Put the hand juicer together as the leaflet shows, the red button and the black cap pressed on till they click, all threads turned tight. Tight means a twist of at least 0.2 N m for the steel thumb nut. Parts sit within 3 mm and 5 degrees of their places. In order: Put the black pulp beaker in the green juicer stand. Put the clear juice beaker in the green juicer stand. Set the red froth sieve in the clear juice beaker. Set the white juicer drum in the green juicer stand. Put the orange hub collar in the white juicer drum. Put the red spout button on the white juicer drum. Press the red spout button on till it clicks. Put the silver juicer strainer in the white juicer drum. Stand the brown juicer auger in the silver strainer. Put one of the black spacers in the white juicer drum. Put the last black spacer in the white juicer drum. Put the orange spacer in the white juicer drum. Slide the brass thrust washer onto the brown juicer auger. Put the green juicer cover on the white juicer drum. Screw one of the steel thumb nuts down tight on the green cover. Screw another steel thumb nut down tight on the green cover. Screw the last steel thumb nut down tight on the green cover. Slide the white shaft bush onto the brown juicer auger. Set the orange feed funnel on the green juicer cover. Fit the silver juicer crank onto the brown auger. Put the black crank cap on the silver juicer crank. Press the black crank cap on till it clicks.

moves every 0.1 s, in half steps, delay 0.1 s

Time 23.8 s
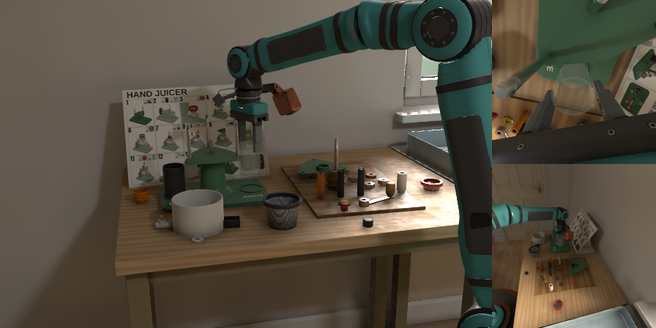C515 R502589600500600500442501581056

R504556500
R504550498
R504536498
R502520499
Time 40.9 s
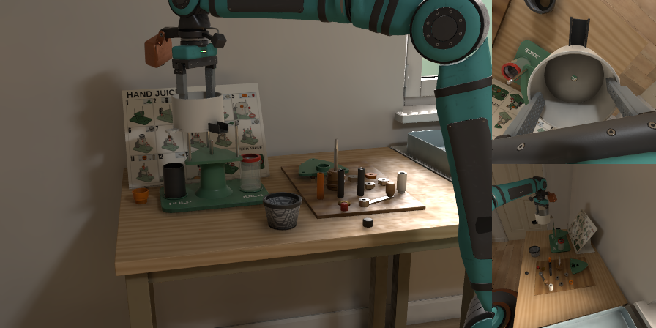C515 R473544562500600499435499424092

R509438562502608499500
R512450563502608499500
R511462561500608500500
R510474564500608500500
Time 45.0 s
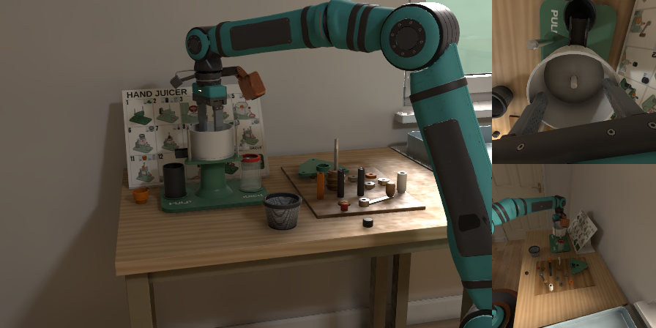C515 R477576595500600500451500587082

R504486498
R504472498
R509446500
R519418502
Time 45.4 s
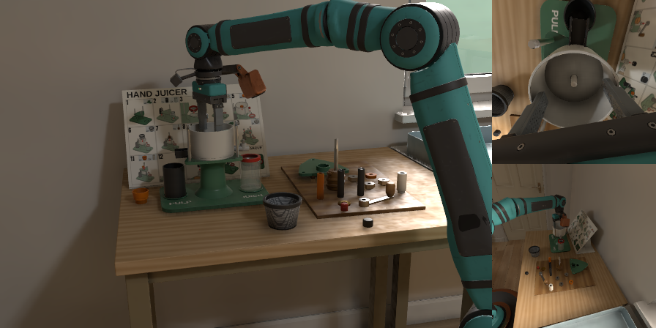C515 R477573595500600500451500587082

R546410509500500500464
R580426515
R613454524
R632482526
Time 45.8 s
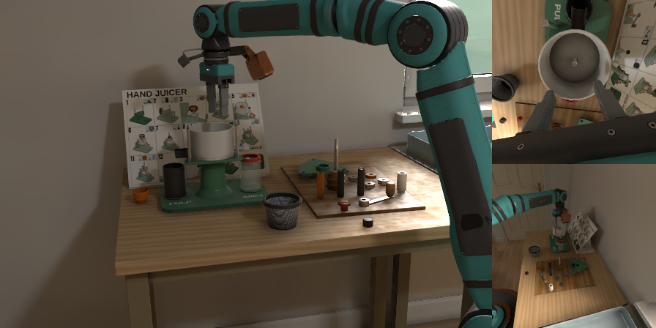C515 R484561597500600500451500587047

R640500529
R642512530502498499500
R642518530
R644522529
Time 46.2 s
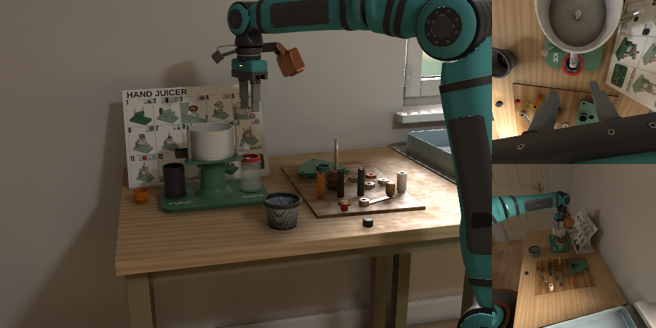C515 R506562602500600500451500587046

R644528529
R642532530
R640538529
R638542530
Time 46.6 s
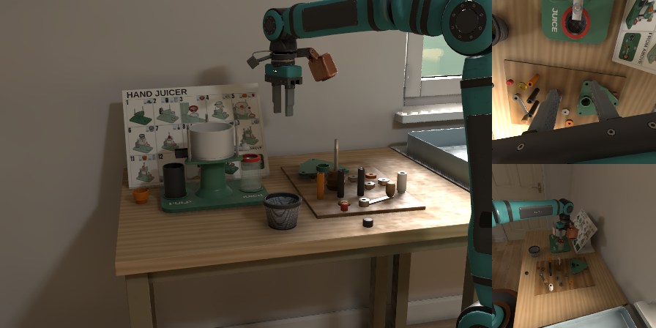C515 R528566607500600500450500587046

R637548528500498500500
R635552529
R634556527
R633560528
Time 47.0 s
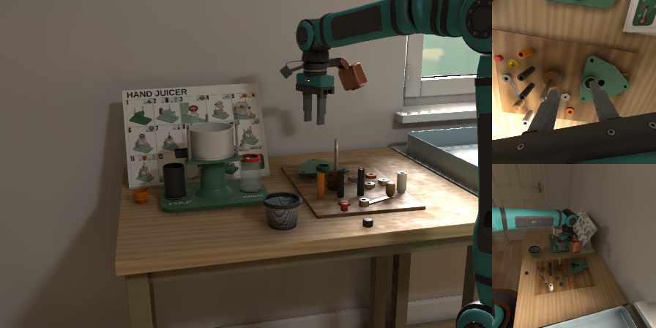C515 R550574611499600500449500586046

R630562527
R627566526
R625572525
R620578525
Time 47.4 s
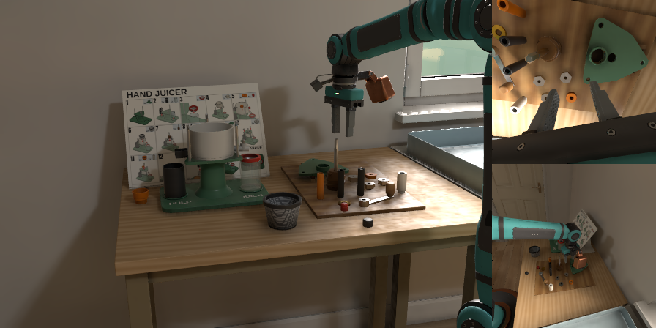C515 R570585616499600500449500586046

R609588524501498497500
R591600519
R565600511
R538586506
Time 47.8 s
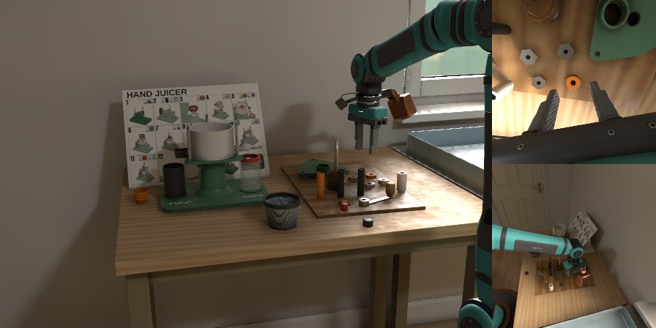C515 R587599620499600499449500586046

R519558502
hold
hold
hold
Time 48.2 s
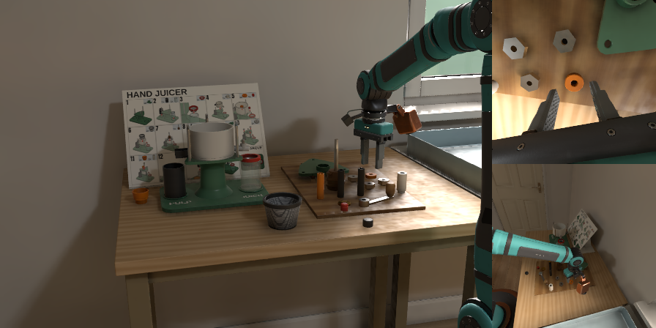C515 R590609620500600500449500586046

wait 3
R499498498
R497498499
hold
hold
R499498498
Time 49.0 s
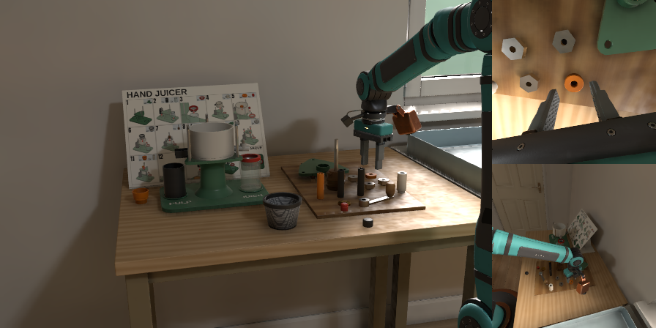C515 R590609621500600500449500586046

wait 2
R501506497
R501516497500502500500
R501528497
R499536498
